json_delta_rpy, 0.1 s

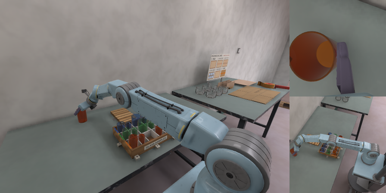R 885 188 78, 57 41 -71, 57 -82 -1, 70. Base. Camera -4 315 476, 76 -54 -35, -58 -82 1

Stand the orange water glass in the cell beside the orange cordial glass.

{"arm": {"position": {"x": -0.8, "y": -0.4, "z": -0.4}, "grip": 0.42}}
